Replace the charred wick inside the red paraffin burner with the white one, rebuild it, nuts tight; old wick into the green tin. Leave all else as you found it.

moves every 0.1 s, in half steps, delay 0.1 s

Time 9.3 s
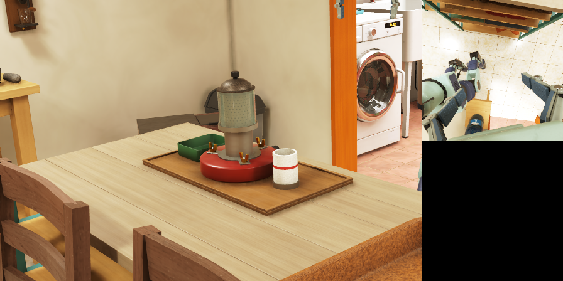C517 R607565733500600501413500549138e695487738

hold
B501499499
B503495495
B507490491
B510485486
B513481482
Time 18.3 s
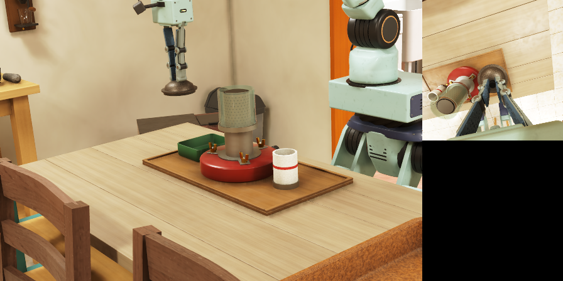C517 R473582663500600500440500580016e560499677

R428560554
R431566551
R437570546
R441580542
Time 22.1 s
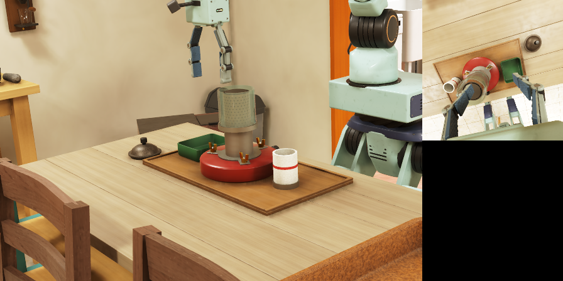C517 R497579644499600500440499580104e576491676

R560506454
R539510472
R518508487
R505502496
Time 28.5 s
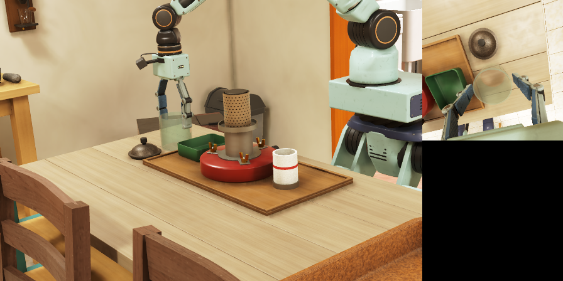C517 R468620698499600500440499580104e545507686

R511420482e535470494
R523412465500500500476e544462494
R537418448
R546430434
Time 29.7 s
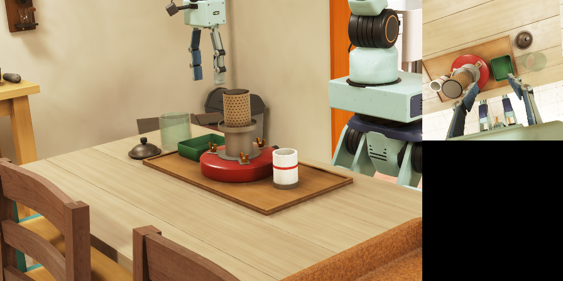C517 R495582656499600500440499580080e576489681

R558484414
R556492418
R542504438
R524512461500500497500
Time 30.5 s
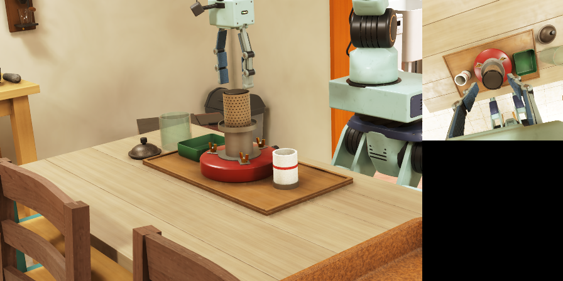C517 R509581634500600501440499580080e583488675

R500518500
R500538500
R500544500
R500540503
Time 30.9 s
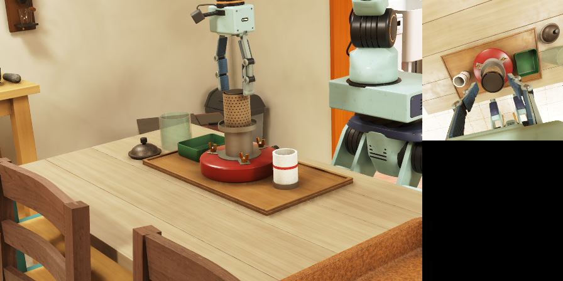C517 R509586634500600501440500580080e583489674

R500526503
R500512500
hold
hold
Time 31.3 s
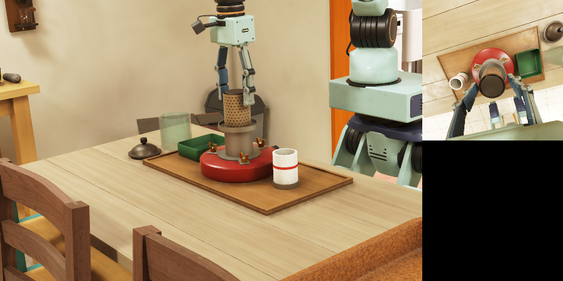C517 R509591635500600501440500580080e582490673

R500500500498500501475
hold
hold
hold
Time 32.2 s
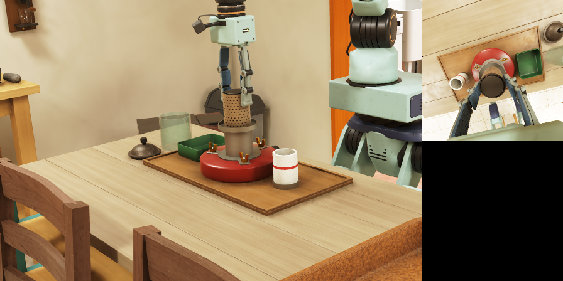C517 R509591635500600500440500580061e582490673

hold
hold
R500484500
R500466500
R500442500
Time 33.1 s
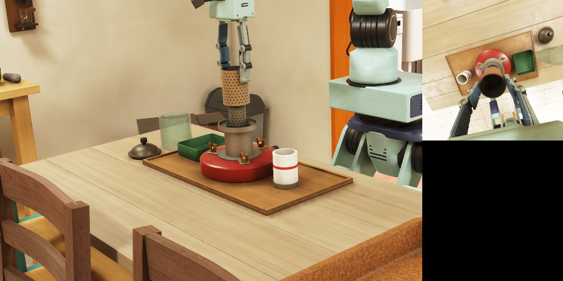C517 R509574635500600500440500580061e584487677

R535448486
R560480475
R579514469
R582542467
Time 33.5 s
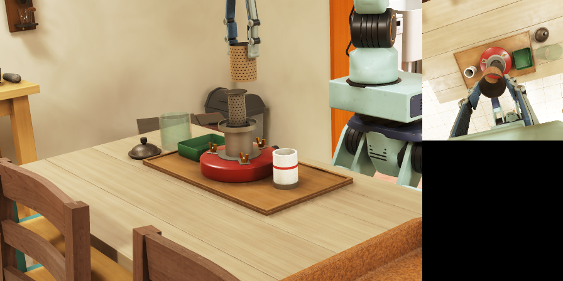C517 R516563631499600500441500580061e589485681

R576558469
R569572473502500499500
R560580478e517502486
R550586481
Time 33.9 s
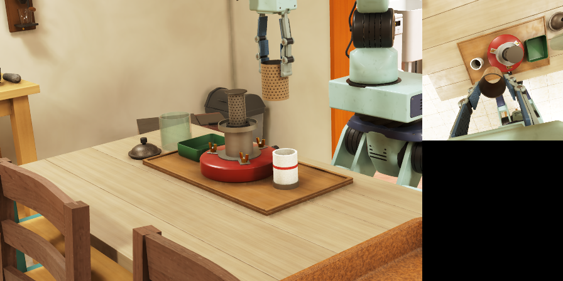C517 R533575624499600501440499580061e594483683

R541592483
R531596487
R523598490
R515596495
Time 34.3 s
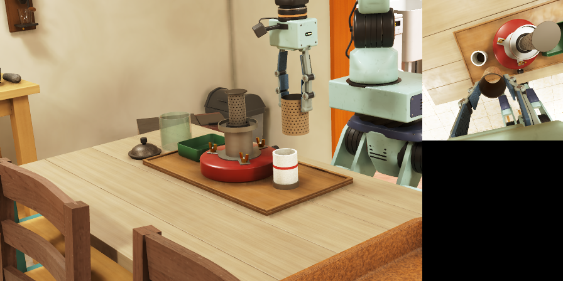C517 R542595620499600501440499580061e596485677

R509590498
R503568500
R500544500
R500524500
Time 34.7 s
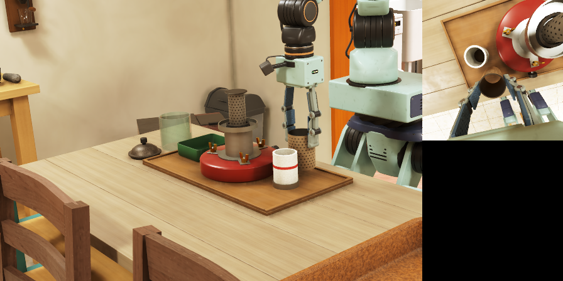C517 R544615619500600501440499580061e593490668

R500512500
R500506500
R500504500500500500519
hold
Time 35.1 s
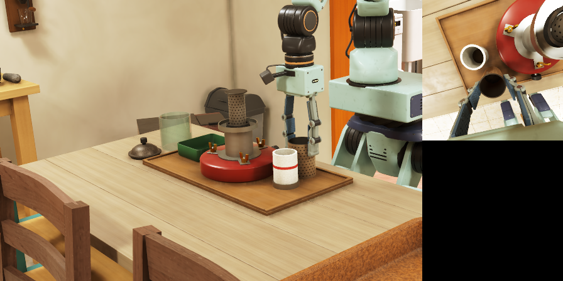C517 R544618620500600500440499580061e592491666

hold
hold
hold
hold
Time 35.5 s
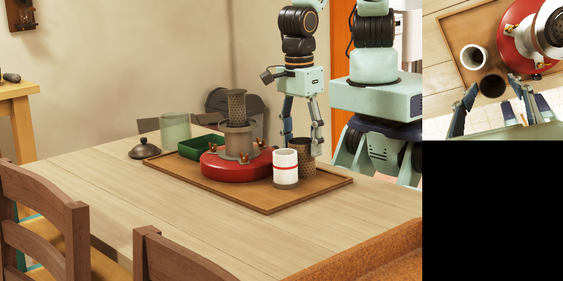C517 R544619620500600501440499580080e592491666

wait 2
R500472500
R500442500
R494418502
R487408506500500500490
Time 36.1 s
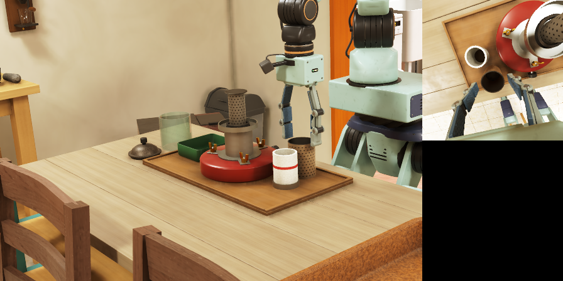C517 R544610620499600500440499580080e593489669

R474404512
R459408517
R443418522
R433428526e490500506
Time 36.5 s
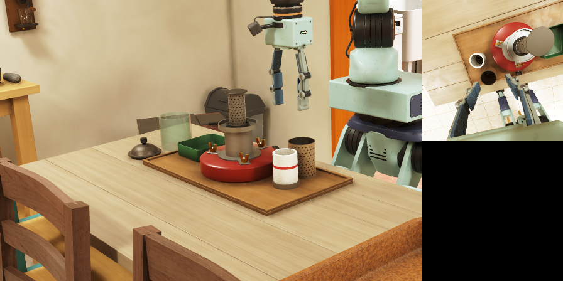C517 R537590622499600500440500580070e595484679

R421442531
R415456533
R411474534
R417490532
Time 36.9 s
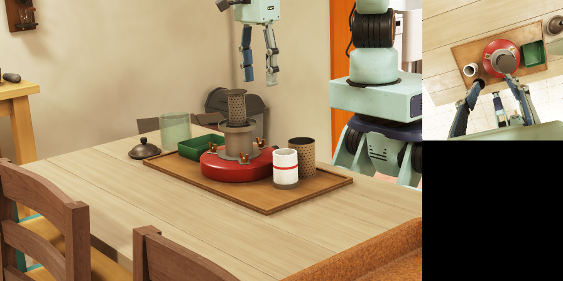C517 R520578630500600500440500580070e591485679

R441510524
R465520514
R485516505
R496506501
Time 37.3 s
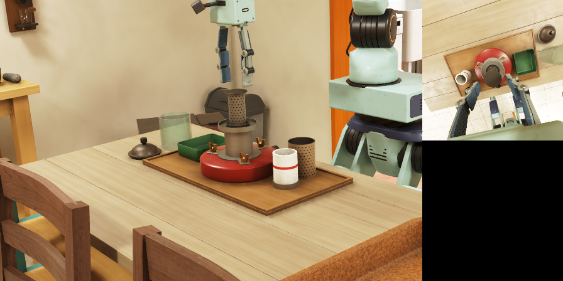C517 R509580635500600501440500580070e584488676

hold
hold
R500514500
R500526500
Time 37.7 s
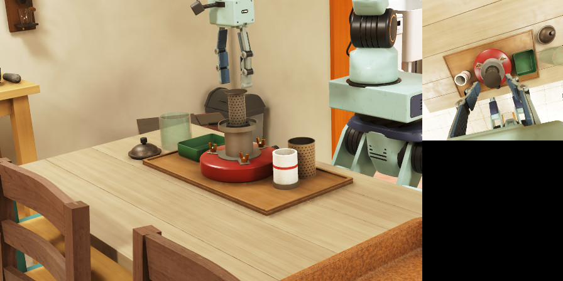C517 R509580635499600500440499580070e583488676

R500532500
R500528500
R500520500
R500510500
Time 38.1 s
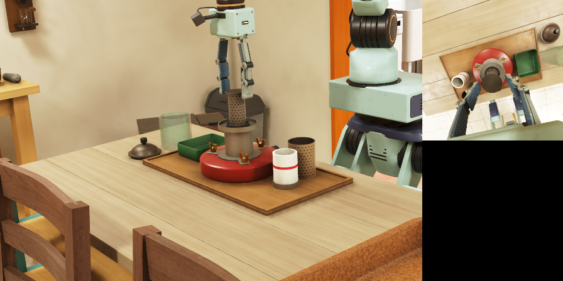C517 R509587635500600501440499580070e582489674

hold
hold
R500500500500500500476
hold
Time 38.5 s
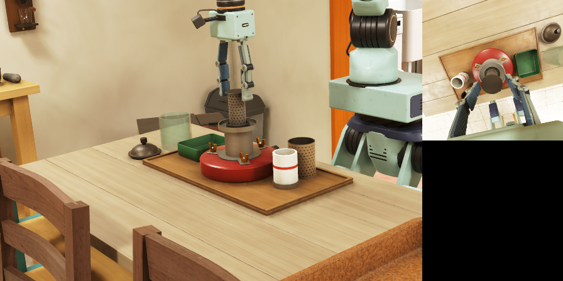C517 R509588635500600501440499580070e582489674

hold
hold
hold
hold
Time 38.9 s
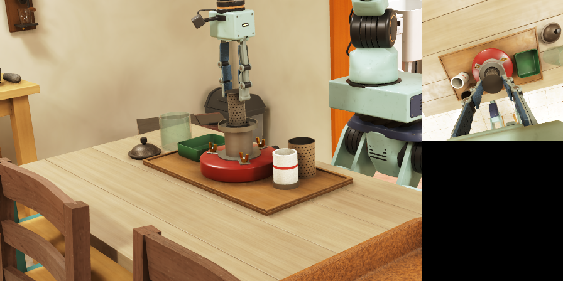C517 R509588635500600501440499580050e582489674

R500500500500500500494
hold
hold
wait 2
R500484500
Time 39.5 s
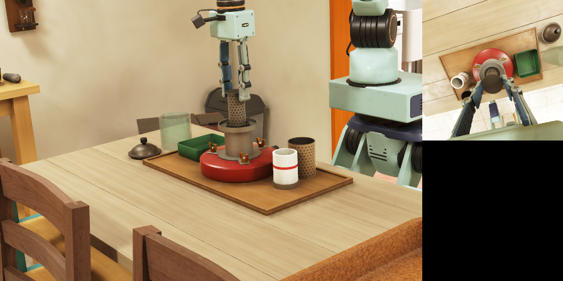C517 R509588635500600501440499580050e582489674

R500466497
R504456486
R507458468
R512480443
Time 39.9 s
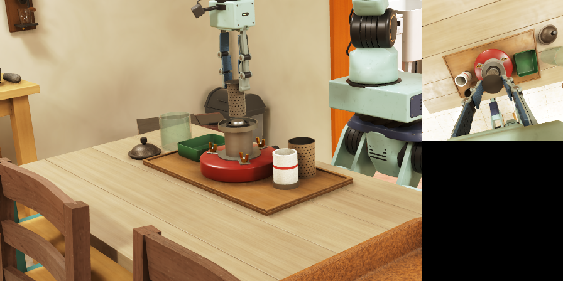C517 R509580633499600500440499580050e583489675

R516508426
R516532418
R516544418
R513556426e494534447
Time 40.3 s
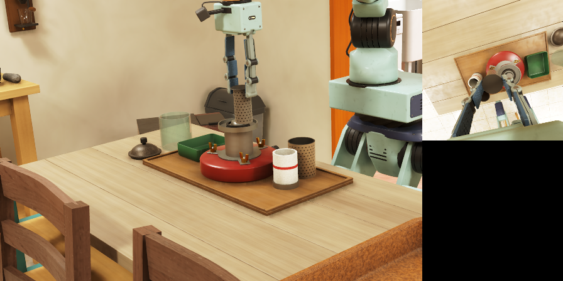C517 R512583616500600501440499580050e582493668

R514564433e496536449
R512572440
R511576448
R507580465
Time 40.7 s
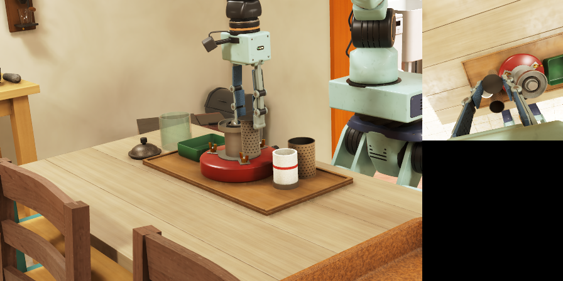C517 R514598602500600501440499580050e580501656

R505578478
R502564490
R499544498
R500526503
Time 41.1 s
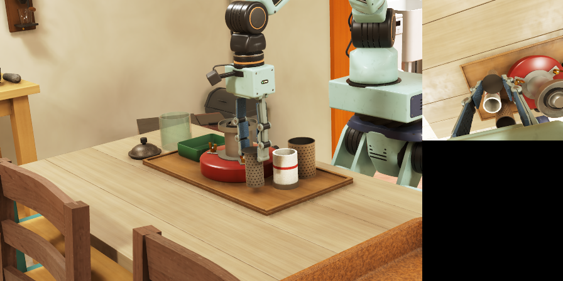C517 R515613598499600501440499580050e577508650

R501514502
hold
R500502500500500500519
hold
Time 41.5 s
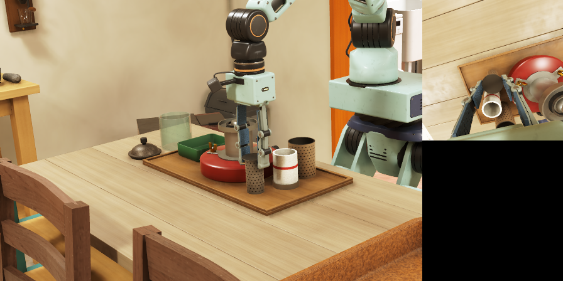C517 R515616598499600501440499580050e577509649

hold
hold
hold
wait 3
R500482500
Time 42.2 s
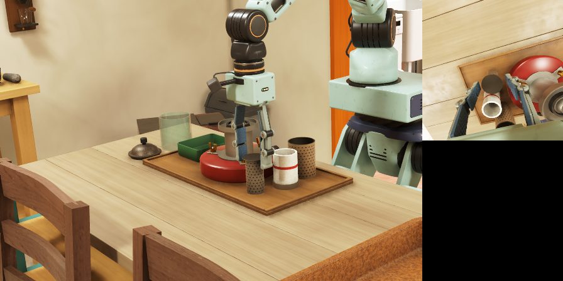C517 R515616598499600500440499580070e577509649

R500462503500504500500
R504444520498524501500
R508436540498546501460
R511434565497562503460
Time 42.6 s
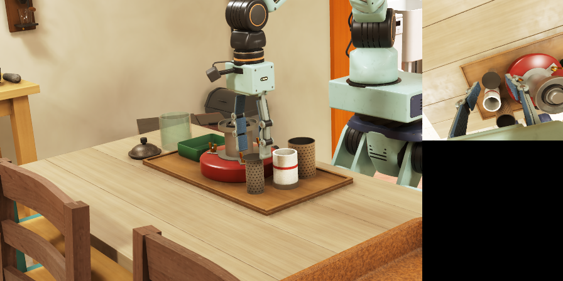C517 R515609600499600500447499585070e579505652

R515438582497572503460e552442555
R517444594496576501460e553444562
R518452595496574501460
R516464602496574501500
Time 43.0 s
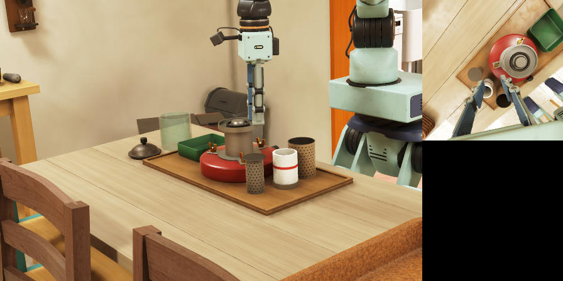C517 R519596616496600497495502600037e589493664

R519480605494574500500
R516508599493574498500
R513538586494572500500
R510570558494566500500
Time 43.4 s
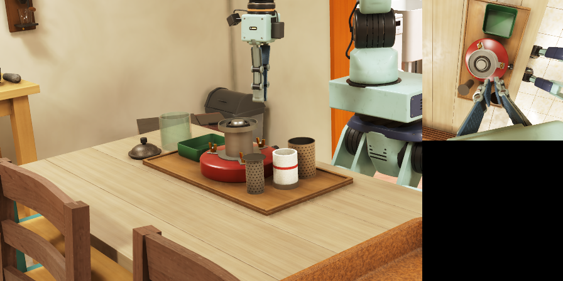C517 R523592638493600494549508587011e597483681

R506586532494558500500
R500574513497536500500
R500552503
R500526500
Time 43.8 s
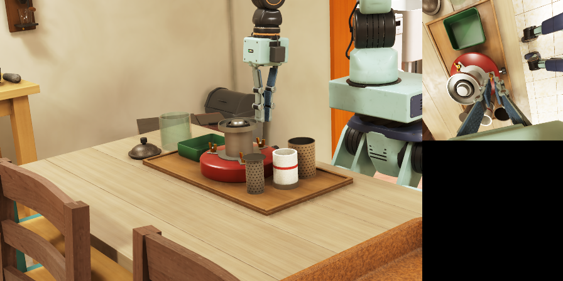C517 R525608647491599493580512560011e596485678

hold
hold
hold
hold
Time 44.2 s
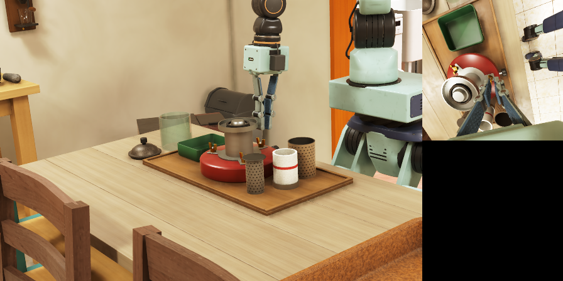C517 R525611647491599493580512559011e595486676

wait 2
R502498499
hold
R500500500
hold
R497508497
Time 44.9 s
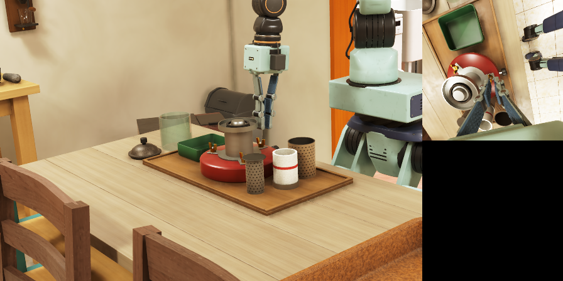C517 R525611647491599493580512559011e595485676

R495522494
R492532491
R491532492
R492526494
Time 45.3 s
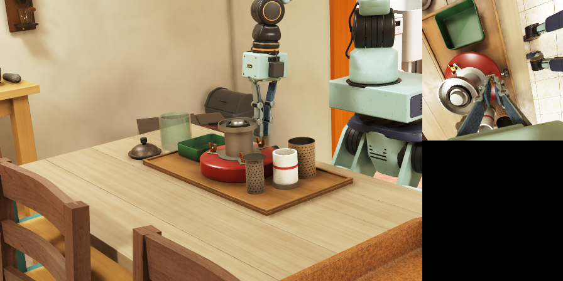C517 R524616645491599493580511559011e593487672

R496518495
R499512498
hold
hold
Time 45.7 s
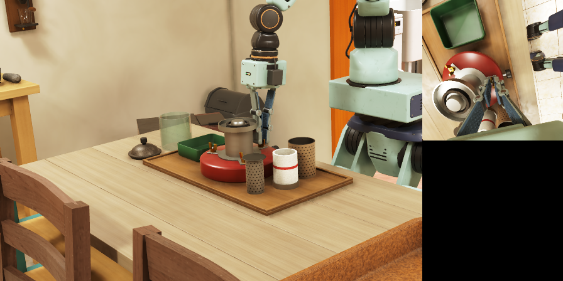C517 R523619644491599493580512559011e591490669

hold
R501502502500500500489
hold
hold
R500500500
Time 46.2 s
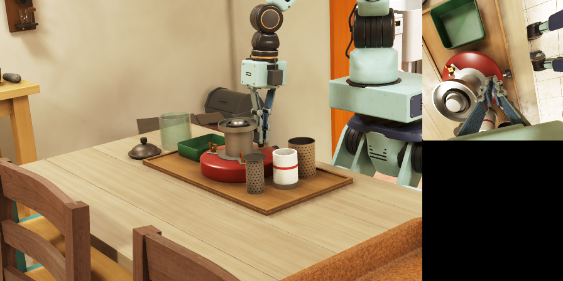C517 R523619645491599493580512560005e591489669

hold
hold
hold
hold
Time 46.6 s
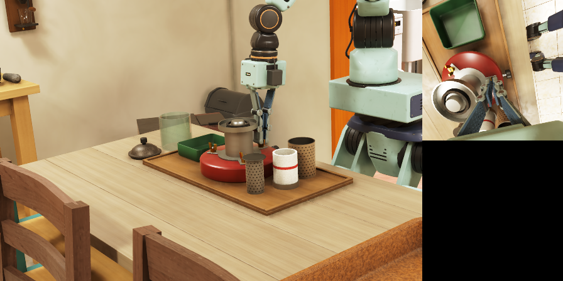C517 R523619645491599494579511560004e591490669

R500500500501478502500
R500500500505450503500
R500500500507418505500e489496512
R500500500508396506500
